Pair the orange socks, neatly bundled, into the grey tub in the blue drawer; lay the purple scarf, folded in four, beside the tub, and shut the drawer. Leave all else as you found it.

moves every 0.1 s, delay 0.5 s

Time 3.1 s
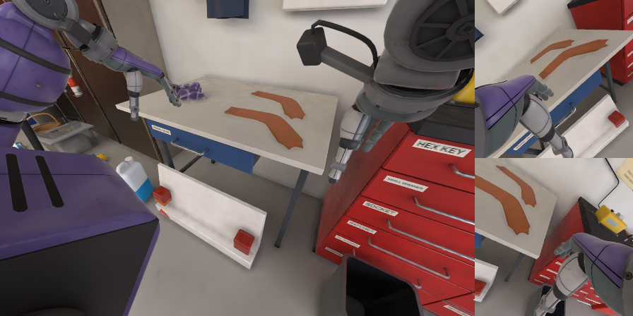C539 R546545302500600500563500578096t515488623i521606624m504606625r487607622e589503234 L447542348500600500437500422096t515512623i521394624m504394625r487393622e393544293 E539539

hold
R500497500 L500497500
R500491500e500497501 L500491499e502496503
R499482499e499491500 L499483499e503490504
R499476499e498486500 L500476500e504484505
R500474500e497483499 L500474500500500500500e504480505
R500475500e497481498 L500474500e502479503
R500479500e498482498 L500479500e501481501
R500479500e498482498 L500479500e501481501
R500480501e498482498 L500480500e501482501
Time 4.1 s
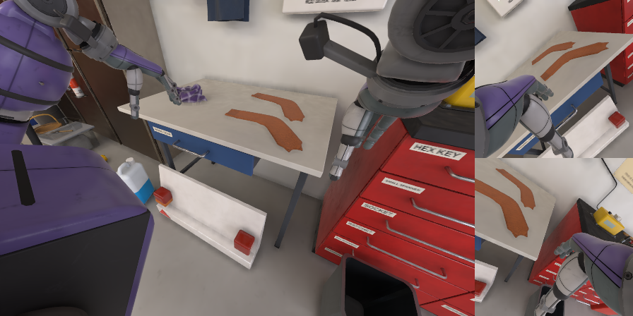C539 R546543302500600500563500577096t515488623i521606624m504606625r487607622e589505235 L448541349500600500437500422096t515512623i521394624m504394625r487393622e394546295 E539539

R500480500e498483498 L500480500e501482501
R500482500e499485499 L500481501e501483501
R501482500e499484499 L501482501e502483501
R501488501e500487499 L501488501e502488500
Re500495500 Le503497501
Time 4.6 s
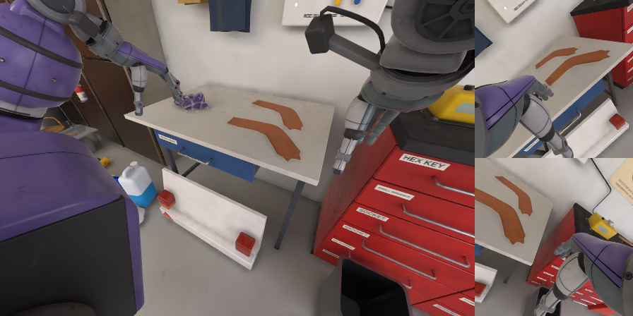C539 R548542304500600500563500577096t515488623i521606624m504606625r487607622e590507237 L450540351500600500437500422096t515512623i521394624m504394625r487393622e397547299 E539539

hold
hold
hold
hold
hold
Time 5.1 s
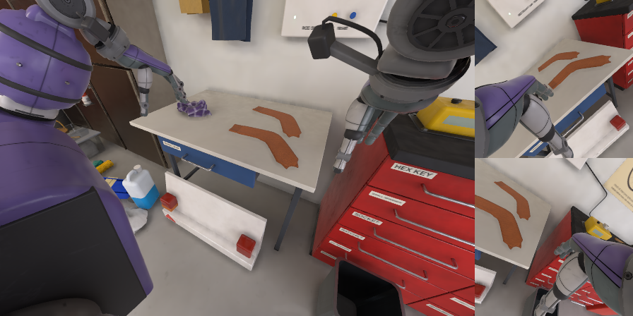C539 R550544306500600500563500578096t515488623i521606624m504606625r487607622e590509238 L451542353500600500437500422096t515512623i521394624m504394625r487393622e399548301 E539539

R499501500500500501500
R496503499499500504500
R492505499498500508500
R487508498498500512500e503506499
R482510497497500516500e504506498
R478511495496501521500e505510498
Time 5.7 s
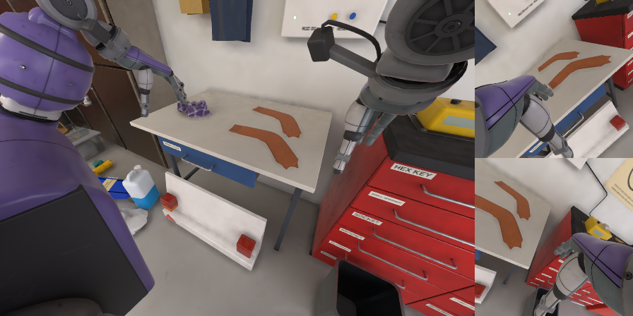C539 R549544306500600500563500578096t515488623i521606624m504606625r487607622e590509238 L451542353500600500437500422096t515512623i521394624m504394625r487393622e400549302 E539539

R474509494495502525500e506513498
R469507493493502529500e507515497
R465502492492503533500e507517497
R463496491491506538500e508522496
R463487492489508542500e510523493
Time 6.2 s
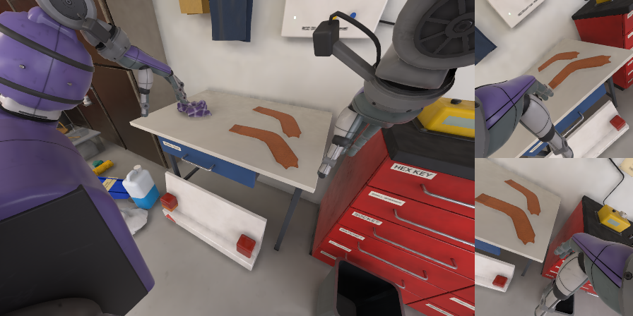C539 R542548305480598496562516577096t515488623i521606624m504606625r487607622e591512238 L451542353500600500437500422096t515512623i521394624m504394625r487393622e400549302 E539539

R465478493486510545500e509524493
R470469496483512548500e508525493
R478459500481514550500e509527490
R489451505478516553500e509528488
R504446511475517554500e508528487
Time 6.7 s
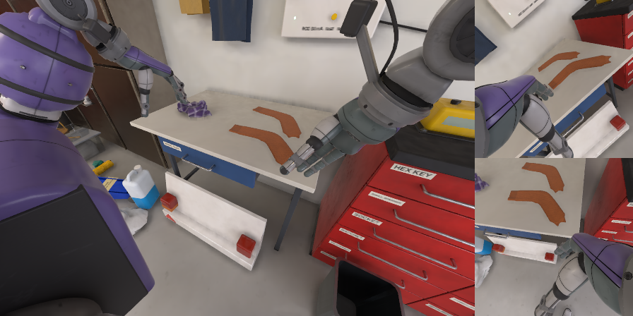C539 R523548301429570488545558568096t515488623i521606624m504606625r487607622e595520236 L451542353500600500437500422096t515512623i521394624m504394625r487393622e400549302 E539539

R518446517470518556500e508527485
R532448521465519557500e509525481
R543457523461518556500e509521479
R550467523456516555500e509514478
R553480522452514555500e510508475
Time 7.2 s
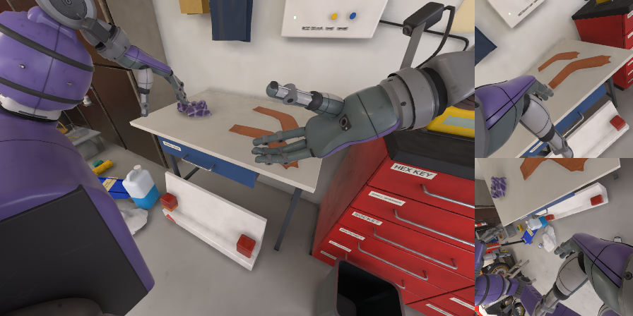C539 R510525301401488500489592537096t515488623i521606624m504606625r487607622e599532232 L451542353500600500437500422096t515512623i521394624m504394625r487393622e400549302 E539539

R553492520450513555500e510500475
R551504517452513553500
R552513515454515550500
R552520513460517544500
R555525510463520541500e505489484
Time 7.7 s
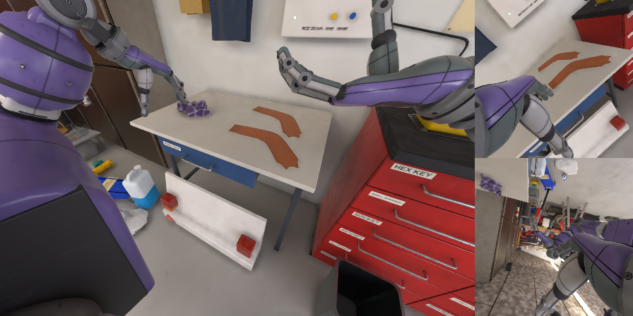C539 R532501314457433560415552498096t515488623i521606624m504606625r487607622e604542223 L451542353500600500437500422096t515512623i521394624m504394625r487393622e400549302 E539539

R557529506466522537500
R556533501468523533500e502493492
R553535496470524530500e502495493
R547537490470522527500e501495496
R539535484472520523500e501493496
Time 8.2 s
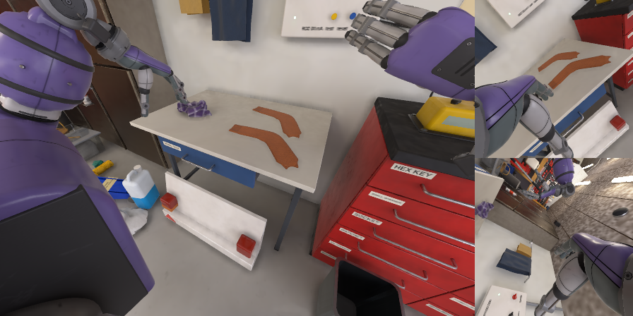C539 R562508325520493598407467517096t515488623i521606624m504606625r487607622e608539211 L451542353500600500437500422096t515512623i521394624m504394625r487393622e400549302 E539539

R531534478472517521500e501495496
R522530475474514520500e501497497
R514526473476512518500e500497500
R508522472478509516500e500497499
R504517473480507514500e500496499
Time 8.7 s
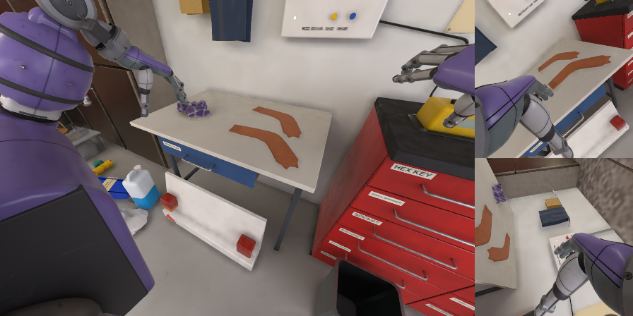C539 R589529322540561569451451572096t515488623i521606624m504606625r487607622e609535207 L451542353500600500437500422096t515512623i521394624m504394625r487393622e400549302 E539539

R502514475482505512500e500497500
R499510477484504511500
R498507481487503509500
R498504485490502506500
R499503489493501504500
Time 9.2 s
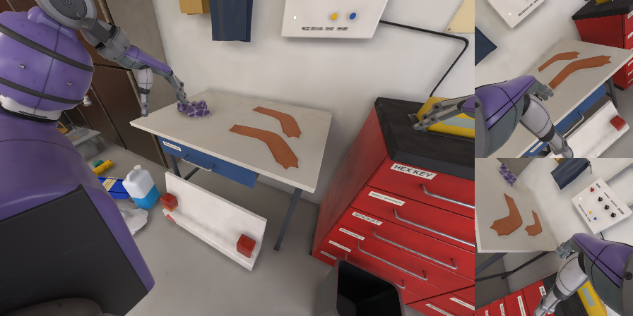C539 R598544307525593528482477595096t515488623i521606624m504606625r487607622e610534205 L451542353500600500437500422096t515512623i521394624m504394625r487393622e400549302 E539539

R499501493496500503500
hold
hold
hold
Rt500505501i500495501m500495500r500495500 L508501501501503501500t500495501i500505501m500505500r500505500
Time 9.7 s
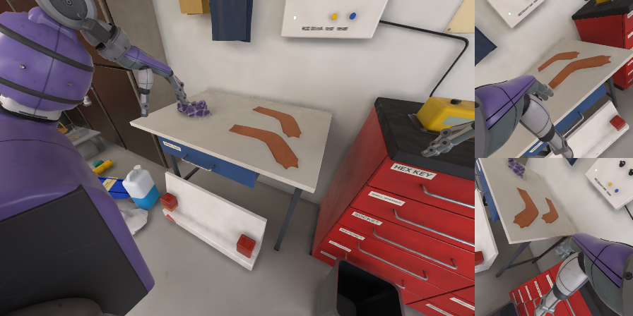C539 R596548296511599503489498599096t515488623i521606624m504606625r487607622e610532205 L451542353500600500437500422096t515512623i521394624m504394625r487393622e400549302 E539539

Rt500510501i500490501m500489500r500489500 L518502502502507501500t500490501i500510501m500511500r500511500
Rt500511501i500488501m500488500r500488500 L529503503504512502500t500489501i500512501m500512500r500512500
Rt500513500i500488500m500488500r500488500 L535504503505515502500t500488500i500512500m500512500r500512500
Rt500512500i500489500m500488500r500488500 L542505504506516502500t500488500i500511500m500512500r500512500
Rt500512500i500489500m500488500r500488500 L547505505506516502500t500488500i500511500m500512500r500512500
Rt500513500i500488500m500488500r500488500 L543505505506517502500t500487500i500511500m500512500r500512500
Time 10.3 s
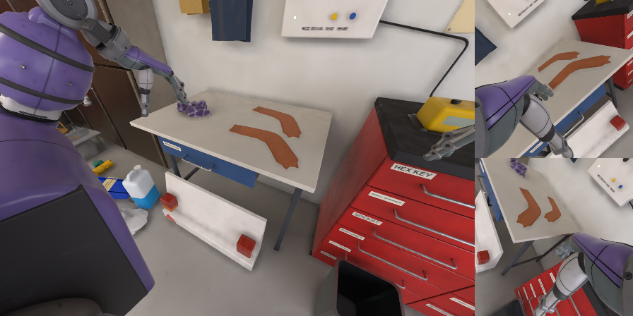C539 R596549294509600501489500599096t515489623i521604625m504605625r487606622e610532204 L452542353500600501436500423096t515511623i521396625m504395625r487394622e400548302 E539539

Rt500502500i500499500m500499500r500495500 L537504504506517502500t500498500i500501500m500501500r500505500
Rt500505500i500498500m500499500r500495500 L535504504506517501500t500494500i500502500m500501500r500505500
Rt500499500i500497500m500497500r500498500 L537504504506518501500t500499500i500504500m500504500r500503500
R501501500500501500500t500504500r500496500 L539505505506518502500t500496500i500505500m500505500r500504500
Rt500504500i500495500m500495500 L541505505507517502500t500497500i500505500m500505500
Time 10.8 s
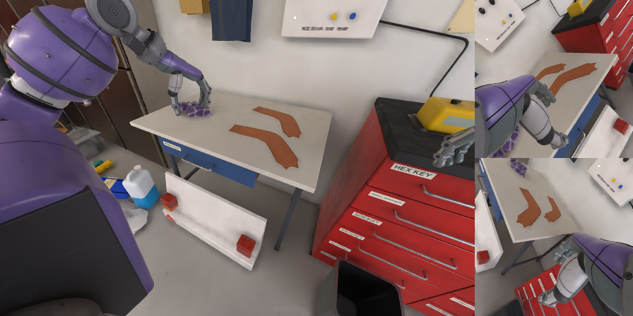C539 R596549294509600501489500599062t515508624i521585626m504586625r488586622e610532204 L471544356496599509419503442063t515492624i521415626m504415625r488414622e401536305 E539539

Ri500498500m500499500 L542505505507517501500t500495500m500501500
Rt500508499i500495499m500498499 L541505504506517501500t500499500m500502500
Rt500501500i500499500m500499500 L540505504506517502500t500498500i500502500
L536504504505516502500t500501500i500500499m500501500
Ri500502500 L529503504504513501500i500499500
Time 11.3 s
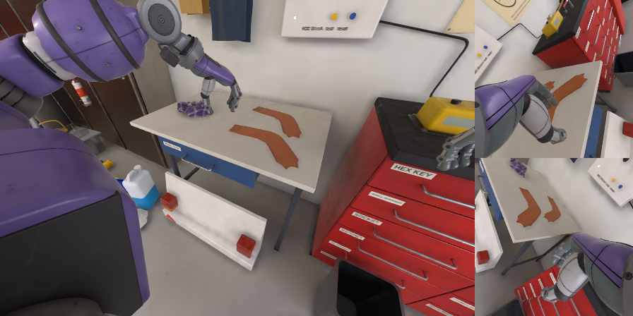C539 R596549294509600501490500599049t515514624i521578626m504579625r488578622e610532204 L490546358496598521405503470047t515485624i521423626m504422625r488423622e406517308 E539539

Ri500501500 L520502503503509500500i500499500
L510501501
L503501500501501500500
hold
hold
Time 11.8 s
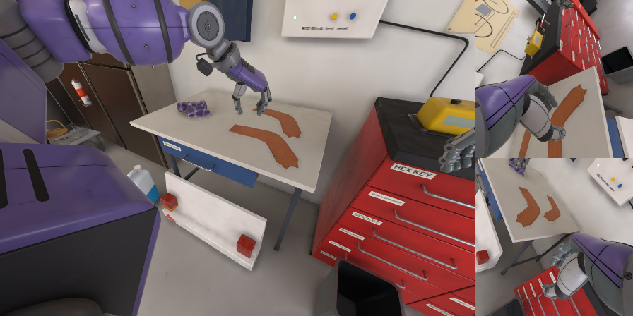C539 R596549294509600501490500600041t515519624i521574626m504576625r488576622e610532204 L512549361500595532400500502041t515482624i521426625m504425625r488424622e424503315 E539539

hold
L499499501
L495498503501499500500
L490497505501498500500
L484496508501496500500
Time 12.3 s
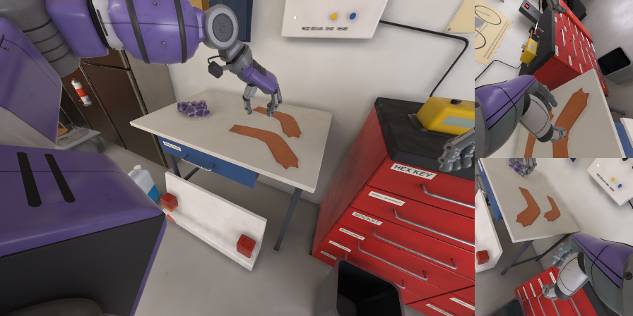C539 R596549294509600501490500600042t515519624i521575625m504576625r488576622e610532204 L516549362502594534400500507043t515482624i521425625m504425625r488424622e426502316 E539539

L479495510501495500500
L474494512501494500500e484503492
L470494512501493500500e482503490
L466493513501492500500e480505489
L463495513501492499500e478509489
L461498512500491499500e477512488
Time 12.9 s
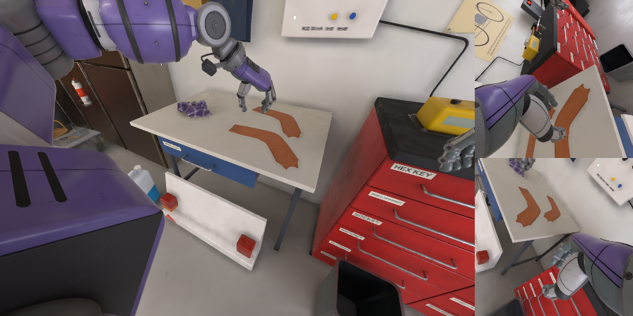C539 R596549294509600501490500600042t515519624i521575625m504576625r488576622e610532204 L510547365500594535400500502043t515482624i521425625m504425625r488424622e422504314 E539539

L462501510499491498500e478514488
L464503508499492498500e480519490
L467506506498493498500e482522492
L470511504497493498500e484525493
L477514503496494497500e488528496
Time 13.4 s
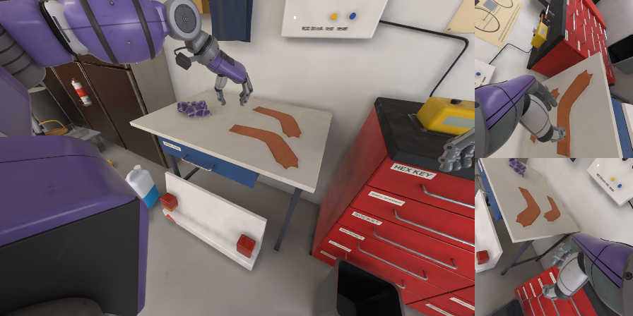C539 R596549294509600501490500600042t515519624i521575625m504576625r488576622e610532204 L494545371498593537401501490043t515482624i521425625m504425625r488424622e414507310 E539539

L485516501496496497500e492528498
L493517499496498497500e496529501
L501517497496500497500e501528505
Re500501502 L510516496496502497500e506528508
L516514496496503498500e510526511
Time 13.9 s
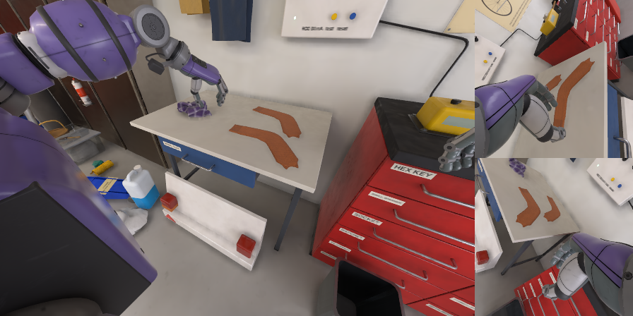C539 R596549294509600501490500600042t515519624i521575625m504576625r488576622e610532204 L476549374498595532403506476043t515482624i521425625m504425625r488424622e402521305 E539539

L523509495497505498500e515524513
L528508493498506499500e519522515
L532504493499507500500e521515516
L535499492500508501500e524512517
L536495491502508501500e525507517
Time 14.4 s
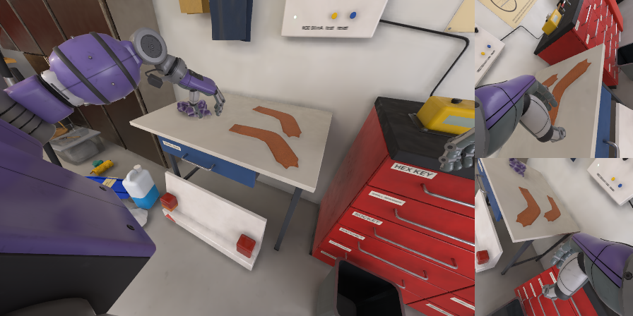C539 R596548294509600501490500600042t515519624i521575625m504576625r488576622e610532204 L478557373503597525403510476043t515482624i521425625m504425625r488424622e404535308 E539539

L535493491503508502500e524503515
L532491491503508502500e523499514
L530489491503507503500e523496513
L527489491504507503500e520494511
L525488491505506503500e519492510
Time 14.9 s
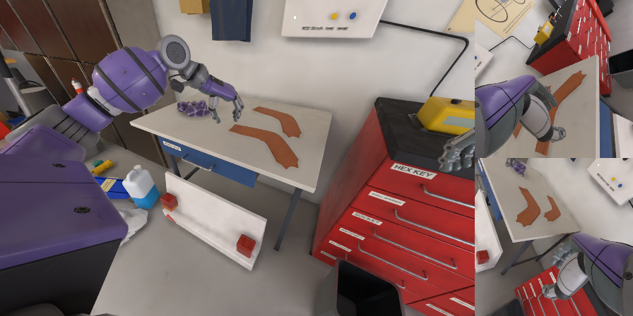C539 R596549294509600501490500600042t515519624i521575625m504576625r488576622e610532205 L493559369506597523401509487043t515482624i521425625m504425625r488424622e412543314 E539539

L520489492504505503500e517494508
L517489493504504502500e513492506
L513492495503503502500
L510494496503502502500
L506496498502502501500
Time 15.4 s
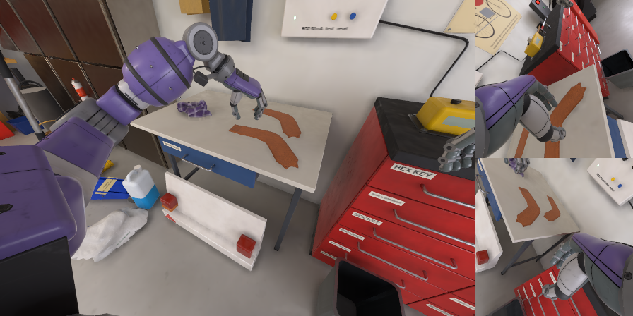C539 R596549294509600501490500600042t515519624i521575625m504576625r488576622e610532204 L509553365504596528400504501043t515482624i521425625m504425625r488424622e425542322 E539539

hold
L500499500
hold
hold
E492501
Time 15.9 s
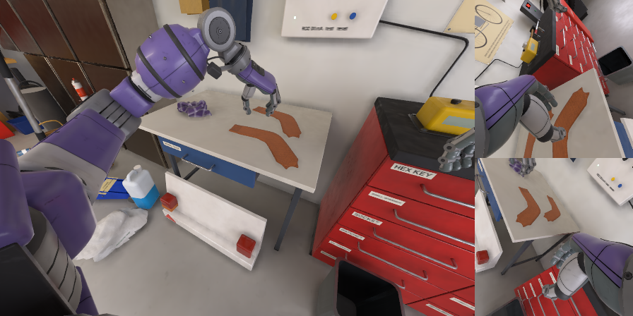C539 R596549294509600501490500600042t515519624i521575625m504576625r488576622e610532205 L516549362502594534400500506043t515482624i521425625m504425625r488424622e432539325 E539539

E468505
E435511
E403517
E383520
E383520
E401517
E435511
